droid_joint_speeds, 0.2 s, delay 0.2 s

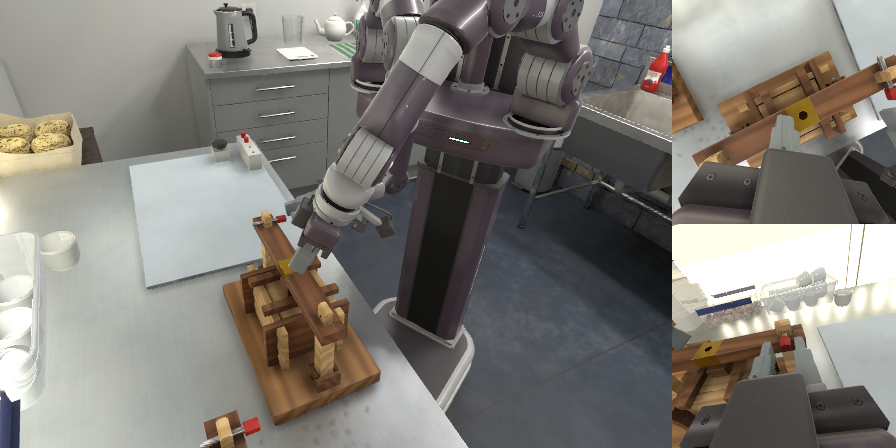R joints -41 46 57 90 68 -85 13, 434 -136 194, 87 -46 -17, -47 -88 -2, 28. L joints -15 44 26 70 39 30 -81, 562 -14 213, 18 -37 -91, -89 -45 1, 0. Torso joints 837. Base. Camera 964 335 673, -67 -46 -58, -59 81 4

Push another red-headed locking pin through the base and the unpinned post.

[0.91, -0.70, -0.12, 0.79, -0.80, 0.65, -0.53, 0.71, 0.01, 0.01, 0.00, -0.01, 0.00, 0.01, 0.00, 1.00, -0.001, 0.000, 0.000, 0.00]
